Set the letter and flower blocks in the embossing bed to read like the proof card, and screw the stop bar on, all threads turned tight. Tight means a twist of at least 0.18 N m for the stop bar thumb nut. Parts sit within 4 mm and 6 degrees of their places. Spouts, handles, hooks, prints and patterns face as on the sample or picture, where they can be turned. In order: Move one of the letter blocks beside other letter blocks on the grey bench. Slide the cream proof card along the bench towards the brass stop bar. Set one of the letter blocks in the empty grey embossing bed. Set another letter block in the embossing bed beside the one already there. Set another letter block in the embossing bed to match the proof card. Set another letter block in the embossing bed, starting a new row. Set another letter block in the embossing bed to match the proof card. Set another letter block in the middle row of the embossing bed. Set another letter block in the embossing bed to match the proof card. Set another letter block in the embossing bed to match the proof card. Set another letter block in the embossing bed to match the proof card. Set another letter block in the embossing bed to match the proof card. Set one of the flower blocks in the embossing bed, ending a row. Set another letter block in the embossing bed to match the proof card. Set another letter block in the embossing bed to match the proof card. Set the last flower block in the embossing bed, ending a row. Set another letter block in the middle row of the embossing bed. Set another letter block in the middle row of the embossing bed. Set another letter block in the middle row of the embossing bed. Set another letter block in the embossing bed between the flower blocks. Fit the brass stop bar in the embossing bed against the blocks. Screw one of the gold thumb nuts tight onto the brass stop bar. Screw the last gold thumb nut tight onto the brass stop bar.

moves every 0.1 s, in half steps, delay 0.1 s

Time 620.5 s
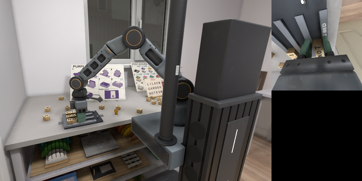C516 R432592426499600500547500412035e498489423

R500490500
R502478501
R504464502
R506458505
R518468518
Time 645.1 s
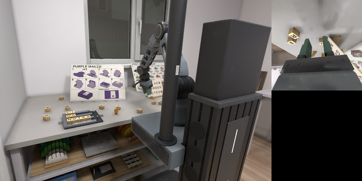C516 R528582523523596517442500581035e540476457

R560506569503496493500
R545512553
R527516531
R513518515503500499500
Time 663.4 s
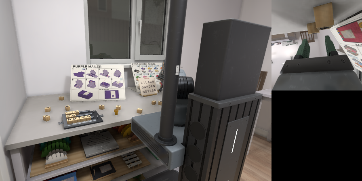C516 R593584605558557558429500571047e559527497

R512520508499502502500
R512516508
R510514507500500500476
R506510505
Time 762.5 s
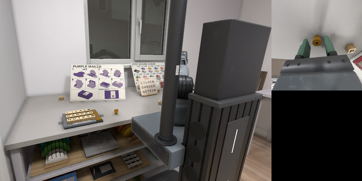C516 R590591568500600500426500568044e571512490

R500506500
hold
hold
hold
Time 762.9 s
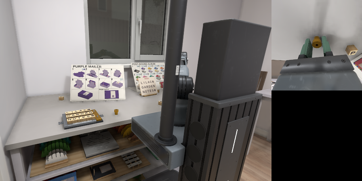C516 R590592568500600501426499568027e572513491

hold
hold
R500500500500500500492
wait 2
R500482500
R500462500
R497438496
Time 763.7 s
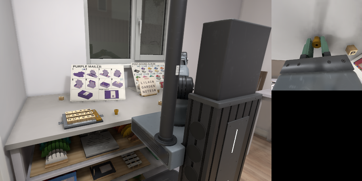C516 R590592568500600500426500568024e571513490

R492430494500498500500
R477446482500492500500
R461470470500486500500
R439488453500480500500
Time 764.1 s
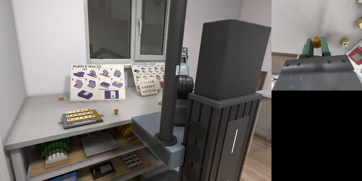C516 R588579566500600501425499566024e570505487

R420494441498476499500
R405496430498472499500
R401496425500468500500
R399498420499466502500
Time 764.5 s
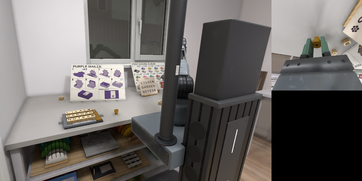C516 R573578555500600500415500552024e562492478

R396498421499466502500
R396498421500466500500
R398496422500468500500
R396496421497468501500
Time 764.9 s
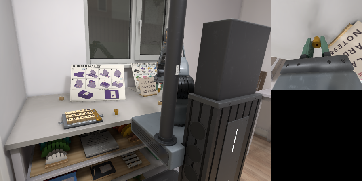C516 R551577538500600501404500529024e553481467

R395496423497466501500
R397498424500466500500
R395498423500466500500
R395498423499468502500
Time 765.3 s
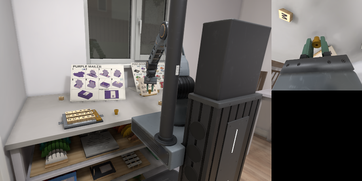C516 R529577522501600501400500505024e545475457

R395498423499468502500
R394496420499466502500
R394496420500466500500
R395496423500466500500
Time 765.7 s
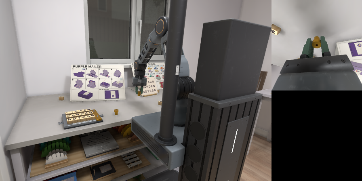C516 R508577505500600501402500481024e539472448

R393498422497468501500
R394498425497468501500
R393498422499466502500
R393498422499466502500
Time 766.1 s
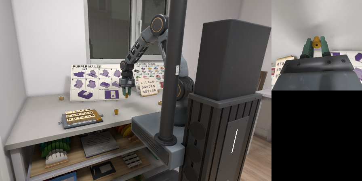C516 R489576491500600501408501461024e532472443

R392496421500466500500
R392496421500466500500
R393498422499468502500
R401500428497470501500
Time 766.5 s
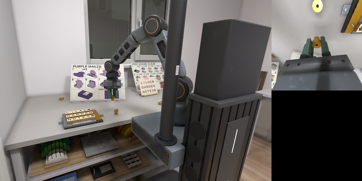C516 R464576472501600501422501437024e522475438

R410502434497472501500
R428508447500478500500
R446514461500484500500
R467516477499490502500
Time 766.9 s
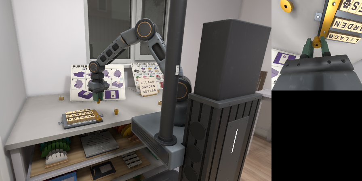C516 R446576458500600501436501423024e512479435

R482516491
R495512497
R498508499500500500500
R500504500
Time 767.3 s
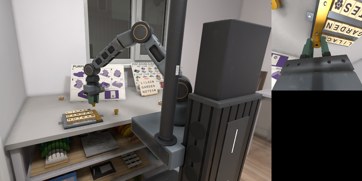C516 R441580455500600500440500420024e508482434

hold
hold
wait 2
R501508503
R501516503
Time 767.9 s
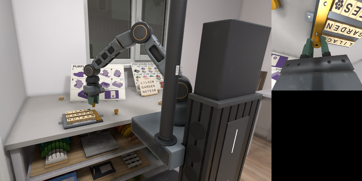C516 R441580455500600501440500420024e508482434

R501522503498500499500
R502520501
R500518500
R500516500
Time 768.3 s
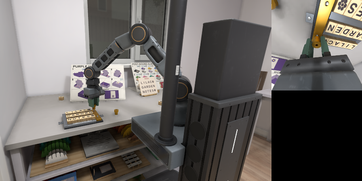C516 R441584456500600500440500420024e506484435

R500512500
R502508501
R502506501
R501504503
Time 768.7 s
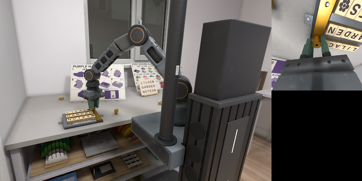C516 R441587455500600500440500420025e505485436

hold
hold
R500500500
hold
hold
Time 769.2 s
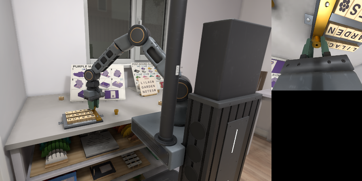C516 R441587455500600500440500420024e505485436

hold
R501502503500542500506
R503504504500586500500
R503504504500606500500
R503504504501606498500
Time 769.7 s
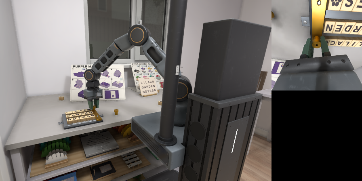C516 R441587455500600500426500433024e505485436

R503504504501606498500
R503504504501608498500
R503504504501608498500
R503504504499606497500
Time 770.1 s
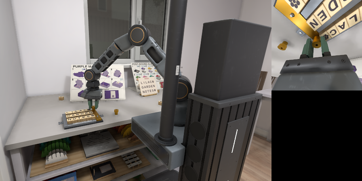C516 R441587455499600500401499513025e505485436

R503504504499608497500
R503504504499604497500
R503504504501580498500
R503504504501554498500
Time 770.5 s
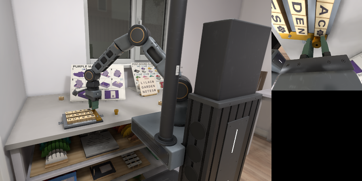C516 R441587455500600500437500577025e505485436

R503504504501538498500
R503504504501536498500
R503504504501536498500
R503504504499540497500
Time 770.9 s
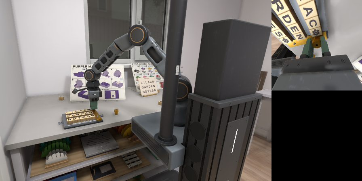C516 R441587455499600500465500594025e505485436

R503504504499564497500
R503504504501590498500
R503504504501604498500
R503504504499608497500
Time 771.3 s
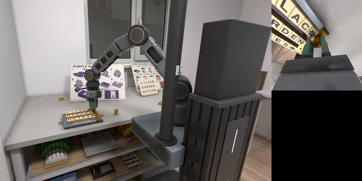C516 R441587455500600500509500600025e505485436

R503504504499608497500
R503504504499606497500
R503504504499608497500
R503504504501608498500
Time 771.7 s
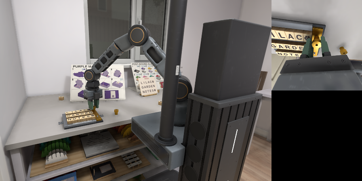C516 R441587455500600500569500572025e505485436

R503504504501608498500
R503502504501608498500
R503502504499608497500
R503502504499608497500
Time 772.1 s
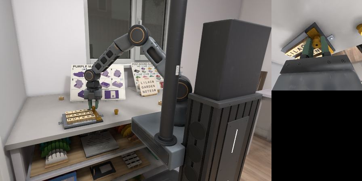C516 R441587455500600500600500504025e505485436

R503502504501608498500
R503502504501608498500
R503502504499606497500
R503504504499600497510
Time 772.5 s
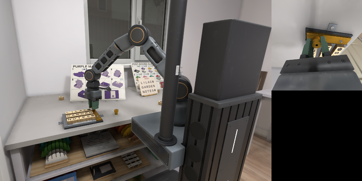C516 R441587455499600499574500433025e505485436

R503502504499564497509
R503502504501526498500
hold
R500502500
